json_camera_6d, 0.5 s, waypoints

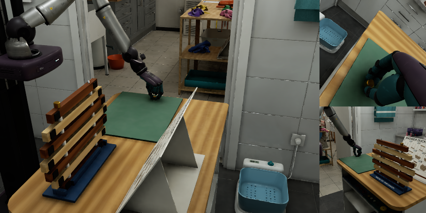R -25 -48 1618, 0 90 44, 96 12 -25, 8, tips 15 34 124, 23 59 125, 6 56 125, -10 40 59, -21 40 53. Base. Camera 689, 0 -90 -44
{"arm": {"position": [-0.025, -0.048, 1.618], "rotation": [0.278, -0.421, 0.864, 0.961, 0.122, -0.250], "gripper": 0.008, "thumb": [0.015, 0.034, 0.124], "index": [0.023, 0.059, 0.125], "middle": [0.006, 0.056, 0.125], "ring": [-0.010, 0.040, 0.059], "little": [-0.021, 0.040, 0.053]}, "base": [0.000, 0.000, 0.000]}

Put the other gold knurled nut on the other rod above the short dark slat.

{"arm": {"position": [-0.028, -0.093, 1.589], "rotation": [0.278, -0.421, 0.864, 0.961, 0.122, -0.250], "gripper": 0.000, "thumb": [0.016, 0.047, 0.120], "index": [0.022, 0.051, 0.122], "middle": [0.005, 0.050, 0.122], "ring": [-0.010, 0.041, 0.057], "little": [-0.021, 0.040, 0.052]}, "base": [0.000, 0.000, 0.000]}
